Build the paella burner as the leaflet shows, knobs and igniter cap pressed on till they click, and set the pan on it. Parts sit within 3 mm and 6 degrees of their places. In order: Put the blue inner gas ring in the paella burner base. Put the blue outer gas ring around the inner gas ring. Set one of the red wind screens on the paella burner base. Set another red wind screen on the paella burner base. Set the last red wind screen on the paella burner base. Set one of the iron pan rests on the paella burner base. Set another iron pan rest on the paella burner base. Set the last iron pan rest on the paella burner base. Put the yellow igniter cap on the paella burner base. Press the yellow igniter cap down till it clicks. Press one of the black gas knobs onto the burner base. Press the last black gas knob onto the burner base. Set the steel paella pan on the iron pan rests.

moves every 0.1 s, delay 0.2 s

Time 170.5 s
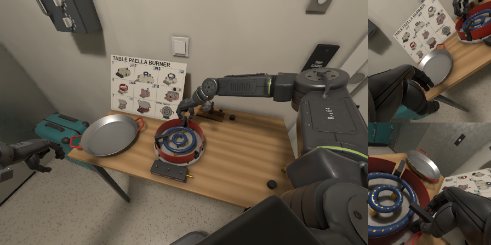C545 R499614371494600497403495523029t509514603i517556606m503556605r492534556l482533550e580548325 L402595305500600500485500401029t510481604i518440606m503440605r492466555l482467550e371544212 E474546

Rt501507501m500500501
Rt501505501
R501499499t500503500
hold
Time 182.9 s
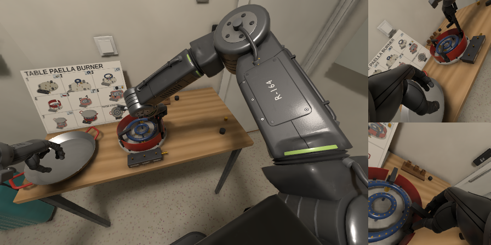C545 R469604358500600503528497596008t511529604i518549606m503550606r492534556l482533550e527521327 L402595304500600500485500401029t510481604i518440606m503440605r492466555l482467550e371544212 E474546

hold
R503499500
hold
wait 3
R501501499501500501500
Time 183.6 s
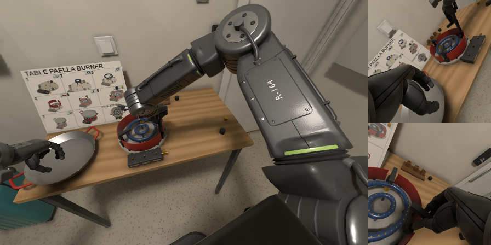C545 R470604359500600503528497596008t511529604i518549606m503550606r492534556l482533550e528521327 L402595304500600500485500401029t510481604i518440606m503440605r492466555l482467550e371544212 E474546

R501502499501501501500
R501504499
R501505499501501500500
R501506499
R501507499
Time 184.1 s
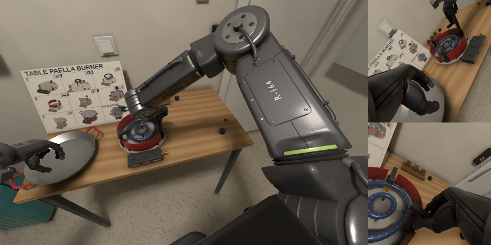C545 R470606358500600504529496596008t511529604i518549606m503550606r492534556l482533550e527522327 L402595304500600500485500401029t510481604i518440606m503440605r492466555l482467550e371544212 E474546

R501507500
R501507500
R501509499
R502510499
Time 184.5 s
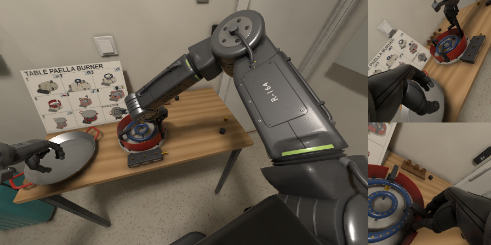C545 R470608359500600505529496595008t511529604i518549606m503550606r492534556l482533550e526524327 L402595304500600500485500401029t510481604i518440606m503440605r492466555l482467550e371544212 E474546

R502512499
R501512500
R501511499
R501509499
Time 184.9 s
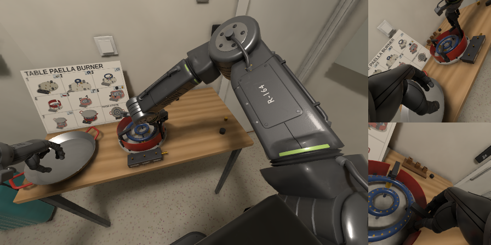C545 R470612359500600505529496595008t511529604i518549606m503550606r492534556l482533550e525526328 L402595304500600500485500401029t510481604i518440606m503440605r492466555l482467550e371544212 E474546

R501505499
hold
hold
Rt498495500i500507500m500507500
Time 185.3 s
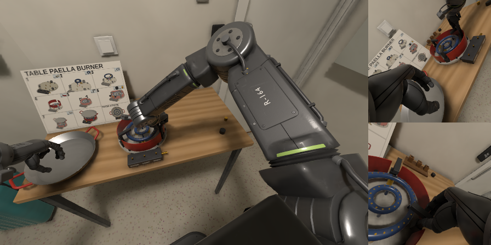C545 R470615358500600505529495595008t511529604i518549606m503550605r492534556l482533550e525528328 L402595304500600500485500401029t510481604i518440606m503440605r492466555l482467550e371544212 E474546

Rt497483499i500508500m500508499
Rt498483498i499508499m500508498
R501500500t498486499i500508500m500508500
Rt500498500i500504500m500503501
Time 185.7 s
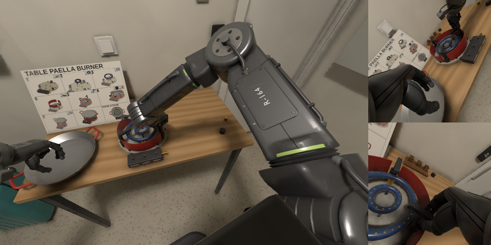C545 R470615358500600505529496595026t509518603i518556605m503557604r492534556l482533550e525528328 L402595304500600500485500401029t510481604i518440606m503440605r492466555l482467550e371544212 E474546

Rt500504501i500501500
Rt501506501i500499500
Rm500499500
hold
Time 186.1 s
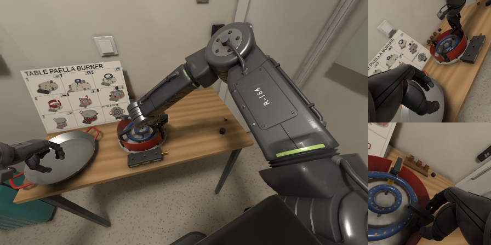C545 R470615359500600505529496595030t508517604i517559605m503560605r492534556l482533550e525528328 L402595304500600500485500401029t510481604i518440606m503440605r492466555l482467550e371544212 E474546

Rt500501500
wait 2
R502490499t504497501i502504500m502503500
R502481500e504488497
R505471501500498500500i502503500m502503500e510482496
R511467503500495500500e519478496
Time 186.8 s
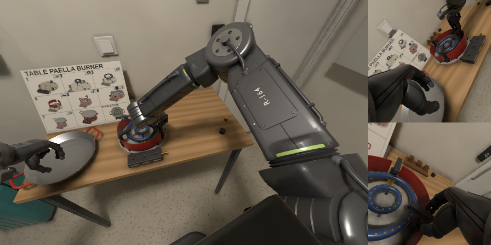C545 R470612358500600505529495595032t512517605i519562605m504561605r492534556l482533550e525526328 L402595304500600500485500401029t510481604i518440606m503440605r492466555l482467550e371544212 E474546

R528472510499488500500e540480499
R546481518499481500500e566491503
R561495523499474500500e591514507
R569505525499470500500e608536503
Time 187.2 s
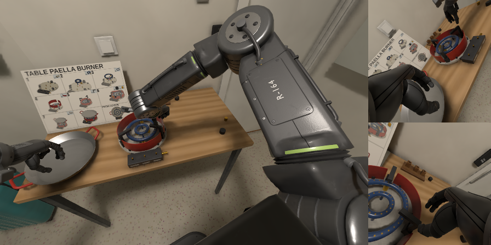C545 R475604361500600504521496598034t513516605i520563605m505563605r492534556l482533550e538520328 L402595305501600500485500401029t510481604i518440606m503440605r492466555l482467550e372544212 E474546

R573513527499468500500e611551493
R574516528499468500500e603559481
R575517528500468500500e591557470
R577517528500468499500e573544465
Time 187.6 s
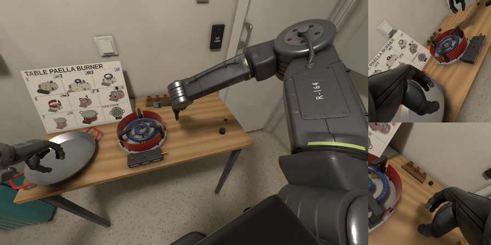C545 R496605369498600502487498599034t513516605i520563605m505563605r492534556l482533550e573534326 L402595304500600500485500401029t510481604i518440606m503440605r492466555l482467550e371544211 E474546

R577517528500468499500e556532465
R576517528500467499500e539523471
R574517529501467500500
R573517529501468500500
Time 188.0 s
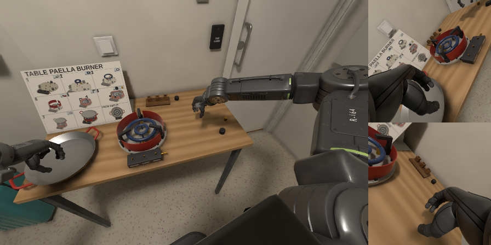C545 R522612378499600499451500587034t513516605i520563605m505563605r492534556l482533550e594547315 L402595305500600500485500401029t510481604i518440606m503440605r492466555l482467550e371544212 E474546

R567519527502470500500
R559521524502473500500
R545523518502479500500
R531523512502485500500
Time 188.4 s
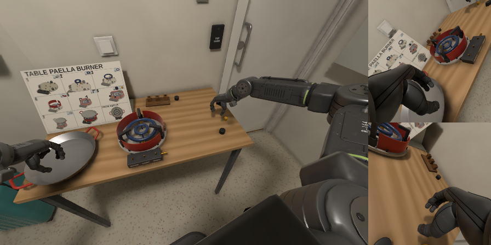C545 R546619387500600498423501564034t513516605i520563605m505563605r492534556l482533550e597552312 L401595305500600500485500401029t510481604i518440606m503440605r492466555l482467550e371544212 E474546

R517517506501491500500
R508509502
hold
hold
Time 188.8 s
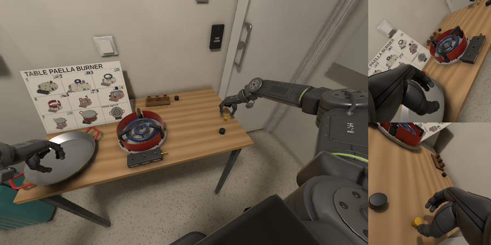C545 R556626392499600500413500550034t513516605i520563605m505563605r492534556l482533550e594556315 L402595305500600500485500401029t510481604i518440606m503440605r492466555l482467550e371544212 E474546

hold
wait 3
R499499498
hold
hold
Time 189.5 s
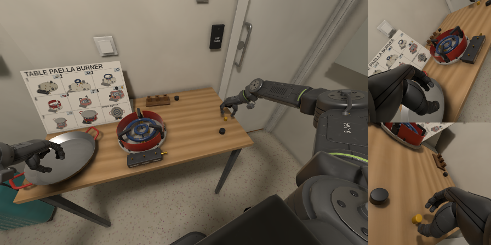C545 R556626392500600500413500550034t513516605i520563605m505563605r492534556l482533550e594556315 L402595305500600500485500401029t510481604i518440606m503440605r492466555l482467550e371544212 E474546

hold
R498504498
R498508497
R498513497
R499515497
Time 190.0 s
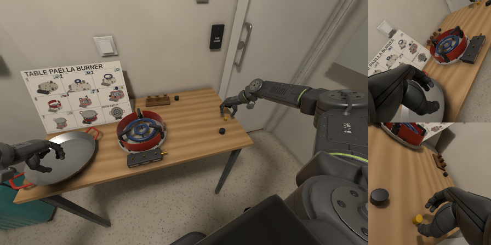C545 R556627391500600500413500550034t513516605i520563605m505563605r492534556l482533550e593557315 L402595305500600500485500401029t510481604i518440606m503440605r492466555l482467550e371544212 E474546

R500514498
R500512498
R500507499
hold
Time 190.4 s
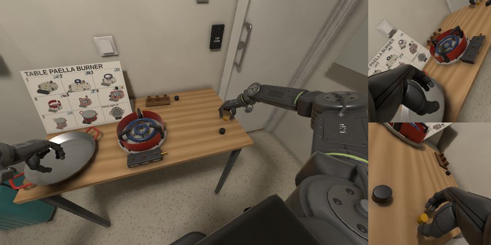C545 R556632391500600500413500550034t513516605i520563605m505563605r492534556l482533550e592559316 L402595305500600500485500401029t510481604i518440606m503440605r492466555l482467550e371544212 E474546

hold
hold
Rt500504500i500497500m500497500
Rt500507500i500495500m500495500
Ri500495500m500495500
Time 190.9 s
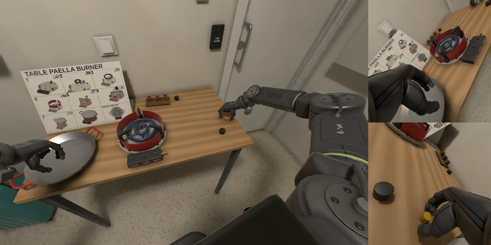C545 R556633391500600500413500550033t513516605i520562605m505562605r492534556l482533550e592559316 L402595305500600500485500401029t510481604i518440606m503440605r492466555l482467550e371544212 E474546

Rt500506500i500495500m500495500
Rt500505500i500495500m500495500
Rt500505500i500495500m500495500
Rt500505500i500495500m500495500
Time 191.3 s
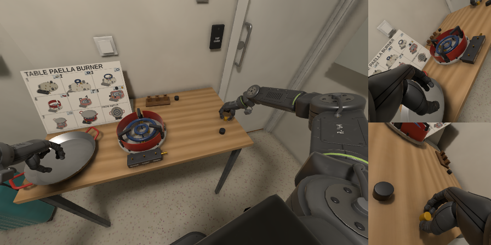C545 R556633391500600500413500550019t513524605i520556605m505556605r492534556l482533550e592559316 L402595305500600500485500401029t510481604i518440606m503440605r492466555l482467550e371544212 E474546

Rt500505500i500495500m500495500
Rt500501500i500494500m500499500
Rt500505498i500498499m500498499
Rt500510497i499497499m500496498r500500498l500500499
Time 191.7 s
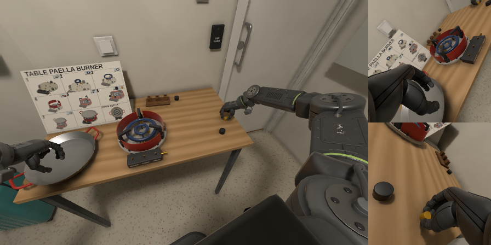C545 R556633391500600500413500550013t513526605i520551606m505552606r492534556l482533550e592559316 L402595305500600500485500401029t510481604i518440606m503440605r492466555l482467550e371544212 E474546

Rt501513496i499497498m500495498l501500498
Rt501510497m500496498r500500497
Ri499495498m500495498l501501498
Rr500500498l501500498
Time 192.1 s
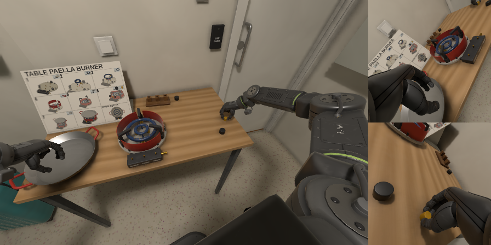C545 R556633391500600500413500550011t513528605i520552605m505552606r492533554l482533549e592559316 L402595305500600500485500401029t510481604i518440606m503440605r492466555l482467550e371544212 E474546

Rt501510497r500500498
Rr500500498l500500498
Rr500500498l500500498
Rm500494498r500500498
R500495499t501511497r500500498l500500498
R499487499r500501498
